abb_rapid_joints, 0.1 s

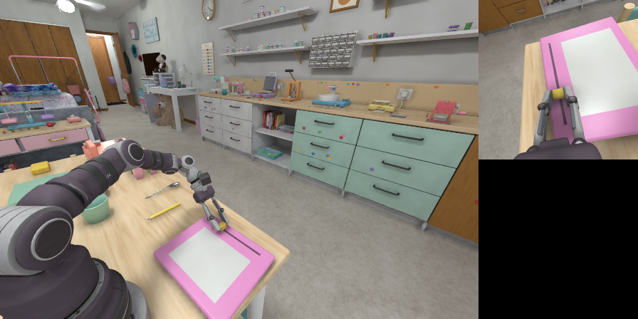R joints -45 80 -21 54 40 66 -94, 307 45 41, 6 -68 -73, -100 -9 0, 21. Camera 65 -275 419, 64 64 -43, 71 -70 0
MoveAbsJ [-44.6,79.6,-21.1,54.0,40.2,66.3,-93.6], vmax, fine, tool0;
g_MoveTo 21.1;

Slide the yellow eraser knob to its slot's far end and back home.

MoveAbsJ [-36.9,73.5,-15.9,66.5,41.2,53.1,-96.5], vmax, fine, tool0;
g_MoveTo 0.0;
